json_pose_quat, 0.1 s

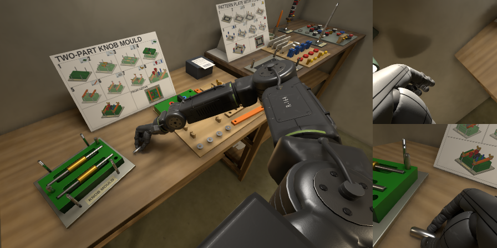R 531 -155 12, -12 56 -82, 98 20 0, 2, tips 13 28 104, 13 48 106, 5 37 57, -8 34 51, -18 33 46. L 476 343 345, 0 0 -100, -100 0 0, 81, tips 13 10 103, 18 -89 104, 3 -90 105, -11 -90 102, -24 -88 86. Base. Head -38 46. Camera 116 -50 536, 55 -43 -72, -62 -78 0
{"right": {"position": [0.531, -0.155, 0.012], "rotation": [0.232, -0.604, -0.739, -0.187], "gripper": 0.002, "thumb": [0.013, 0.028, 0.104], "index": [0.013, 0.048, 0.106], "middle": [0.005, 0.037, 0.057], "ring": [-0.008, 0.034, 0.051], "little": [-0.018, 0.033, 0.046]}, "left": {"position": [0.476, 0.343, 0.345], "rotation": [0.001, 0.707, -0.707, 0.000], "gripper": 0.081, "thumb": [0.013, 0.010, 0.103], "index": [0.018, -0.089, 0.104], "middle": [0.003, -0.090, 0.105], "ring": [-0.011, -0.090, 0.102], "little": [-0.024, -0.088, 0.086]}, "base": [0.000, 0.000, 0.000], "head": [-0.669, 0.797]}

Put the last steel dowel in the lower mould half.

{"right": {"position": [0.531, -0.155, 0.020], "gripper": 0.000, "thumb": [0.013, 0.033, 0.103], "index": [0.014, 0.042, 0.104], "middle": [0.005, 0.037, 0.058], "ring": [-0.008, 0.035, 0.051], "little": [-0.017, 0.034, 0.046]}}
